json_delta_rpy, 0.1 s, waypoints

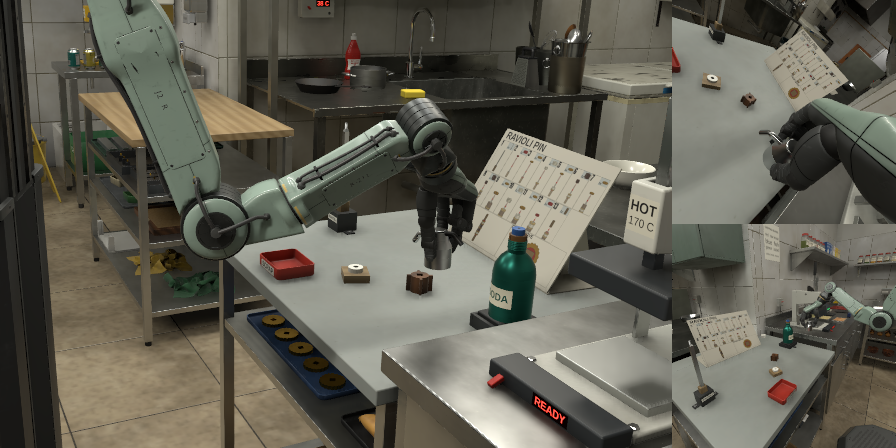R 585 134 194, 1 0 -100, 62 78 1, 37, tips 19 29 148, 31 85 149, 8 85 149, -13 52 67. Base. Camera 256 -1158 663, 11 94 -31, 99 -10 4

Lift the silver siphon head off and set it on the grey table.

{"arm": {"position": {"x": -22.5, "y": -9.5, "z": -16.1}, "rotation": {"roll": -0.2, "pitch": 0.5, "yaw": -1.8}, "grip": 0.19, "thumb": {"thumb_x": 5.4, "thumb_y": 41.9, "thumb_z": -16.8}, "index": {"index_x": -2.8, "index_y": -23.7, "index_z": -7.0}, "middle": {"middle_x": -0.5, "middle_y": -22.6, "middle_z": -8.8}, "ring": {"ring_x": 0.0, "ring_y": 0.1, "ring_z": 0.0}}, "base": {"forward": 0.1, "left": 0.0, "turn_left": 0.0}}
